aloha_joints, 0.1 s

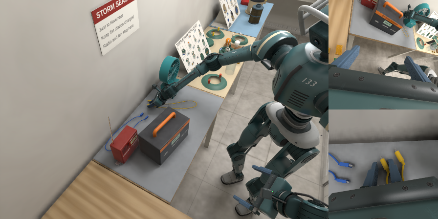R joints 48 40 -76 45 27 -32 -105, 611 -489 16, 57 -37 -74, -54 -84 0, 26. L joints 27 66 -12 104 -67 78 -25, 446 278 359, 22 -76 -61, -78 -52 35, 110. Torso joints 479. Base. Camera 791 482 1053, -18 -64 -74, -96 28 -1
[0.473, 1.148, -0.216, 1.818, -1.166, 1.356, -0.429, 1.00, 0.840, 0.696, -1.324, 0.779, 0.467, -0.565, -1.836, 0.23, 0.479, 0.000, 0.000, 0.000]

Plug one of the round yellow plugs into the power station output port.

[0.475, 1.147, -0.217, 1.817, -1.167, 1.357, -0.429, 1.00, 0.840, 0.694, -1.324, 0.775, 0.466, -0.563, -1.836, 0.00, 0.479, 0.000, 0.000, 0.000]
